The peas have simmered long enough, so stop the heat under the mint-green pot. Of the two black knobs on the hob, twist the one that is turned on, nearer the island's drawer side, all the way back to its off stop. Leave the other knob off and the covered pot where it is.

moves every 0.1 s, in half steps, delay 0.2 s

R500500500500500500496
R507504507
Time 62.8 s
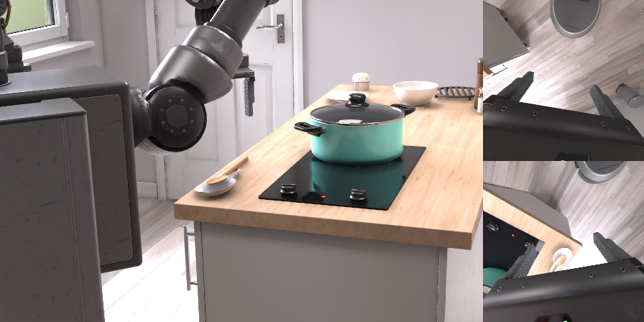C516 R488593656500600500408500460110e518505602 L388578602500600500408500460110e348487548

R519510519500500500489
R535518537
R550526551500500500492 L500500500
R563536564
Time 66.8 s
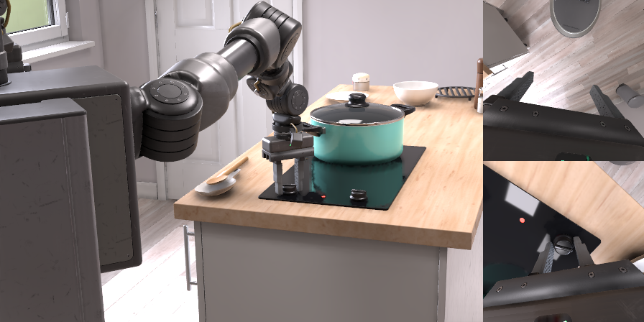C516 R523646692500600499408500460039e512548633 L388578601500600500408500460110e349487548

hold
hold
R500500500500480500500
R500500500500456500500
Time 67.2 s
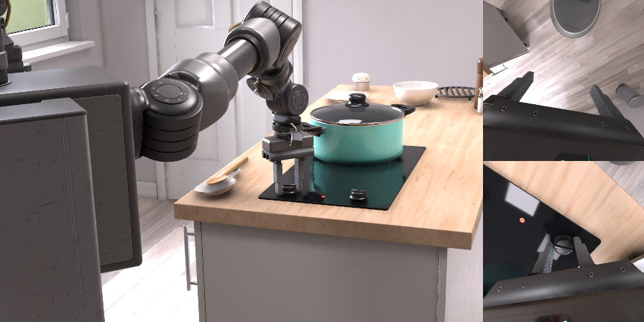C516 R523646692500600499408500460039e512548633 L388578602500600500408500460110e349487548

R500500500500428500500
R500500500500410500500
R500500500500394500500
R501500502500384500500
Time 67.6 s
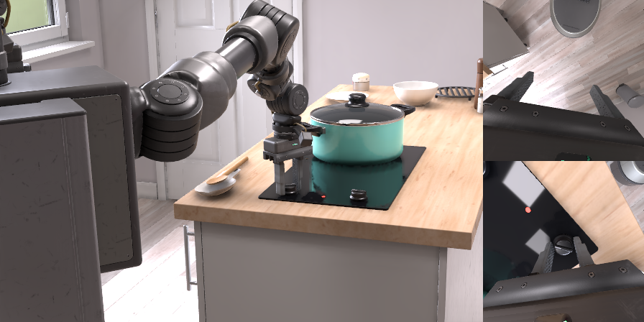C516 R523646692500600499426500432039e511547633 L388578601500600500408500460110e349487548

R501500502502380499500
R501500502502380499500
R501500502502380499500
R501500502501378502500
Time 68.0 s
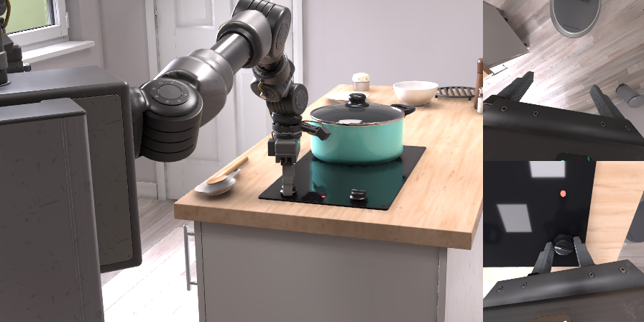C516 R523646692500600499495499400039e508544634 L388578601500600500408500460110e349487548

R501500502501380502500
R501500502503380501500
R501500502503382501500
R501500502503382501500e492498503
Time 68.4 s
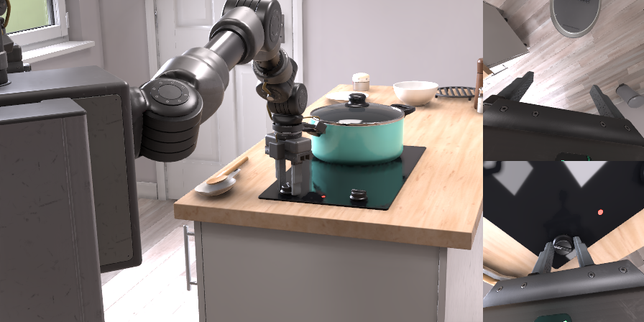C516 R523646692500600499570500428039e504542635 L388578601500600500408500460110e349487548

R501500502502394499500e502498499
R501500502500408500500
R501500502500432500500
R501500502500454500500e502500499
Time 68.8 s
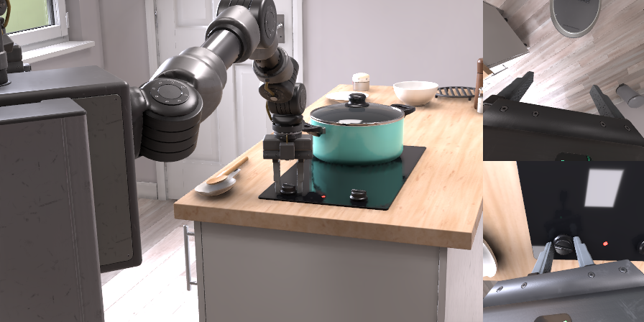C516 R523646692500600500600500496039e502542636 L388578601500600500408500460110e349487548

R499500503501474502500
hold
hold
hold
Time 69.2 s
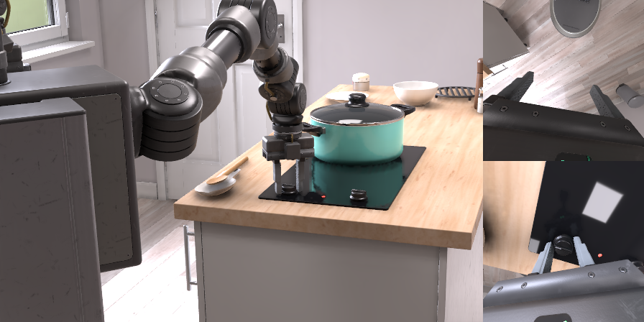C516 R523646692500600500598500522040e502542636 L388578602500600500408500460110e348487548

hold
R500500500500496500518
hold
hold
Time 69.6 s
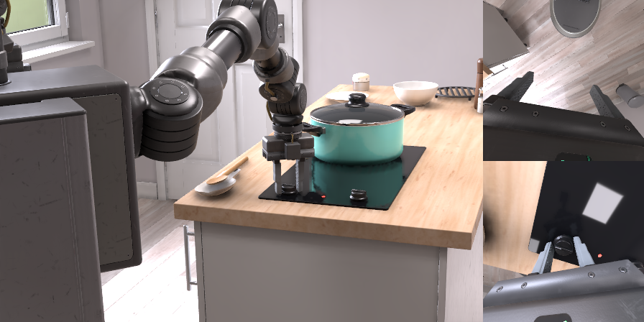C516 R523646692500600500598500522040e502542636 L388578602500600500408500460110e348487548

hold
hold
hold
R500490500500498500520
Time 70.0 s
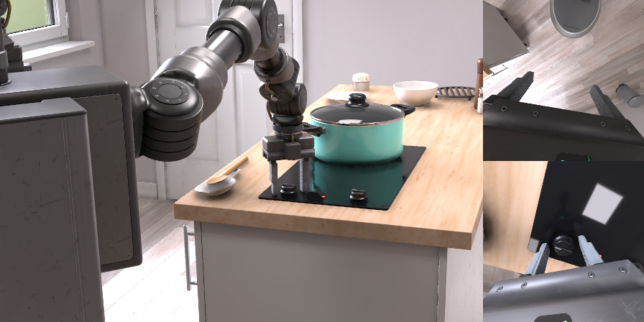C516 R523646692500600500597500524058e502542636 L388578602500600500408500460110e348487548

R500474500
R500448500500500500521
R499422498
R499406498500500500517
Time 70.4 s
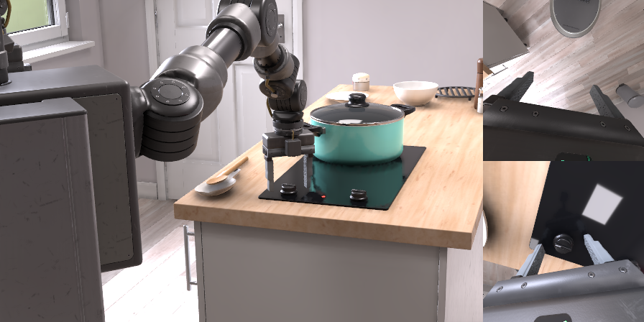C516 R523643693500600500597501524084e502540636 L388578602500600500408500460110e348487548

R499400498
R499406498499500498504
R500416500
R500436500
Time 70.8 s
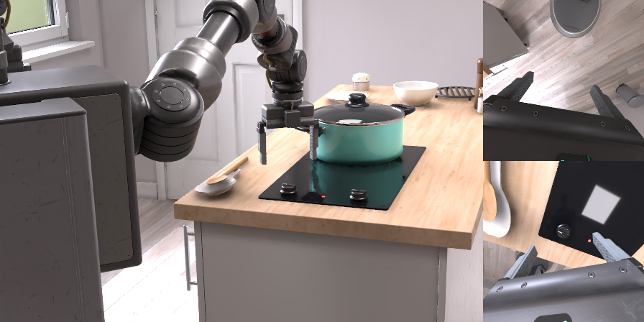C516 R523625692500600500597500524110e501529631 L388578601500600500408500460110e349487548

R500454500500500500500
R500472500
hold
R500496500
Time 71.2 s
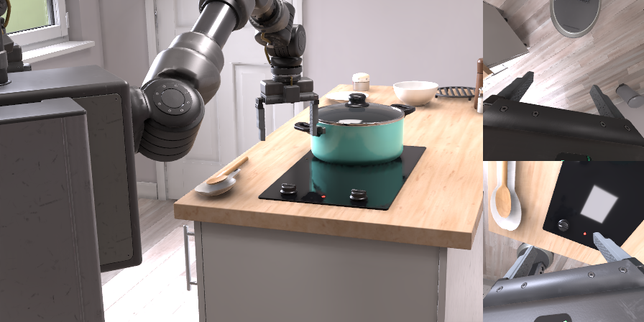C516 R523613692500600500597500524110e499522628 L388578602500600500408500460110e348487548

hold
hold
hold
hold
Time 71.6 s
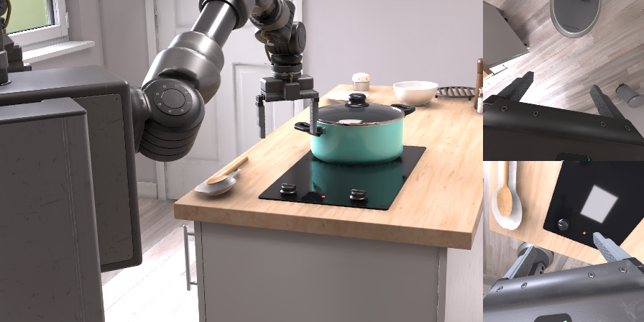C516 R523612692500600500597500524110e499521628 L388578602500600500408500460110e348487548

hold
hold
hold
hold
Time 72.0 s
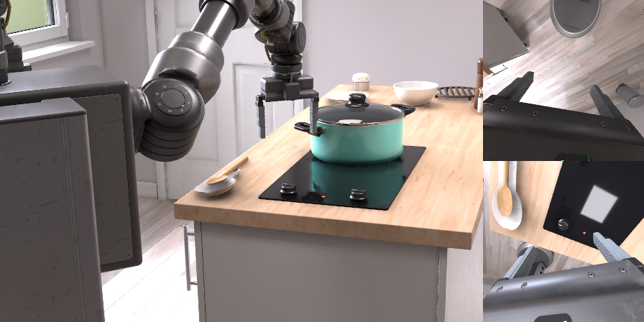C516 R523612692500600500597500524110e499521628 L388578602500600500408500460110e348487548

hold
hold
hold
hold
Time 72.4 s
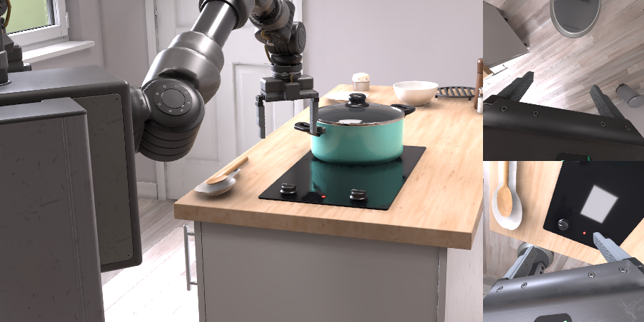C516 R523612692500600500597500524110e499521628 L388578602500600500408500460110e348487548

hold
hold
hold
hold
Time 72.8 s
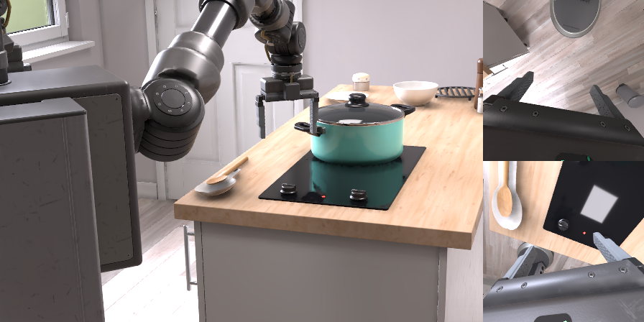C516 R523612692500600500597500524110e499521628 L388578602500600500408500460110e348487548

done
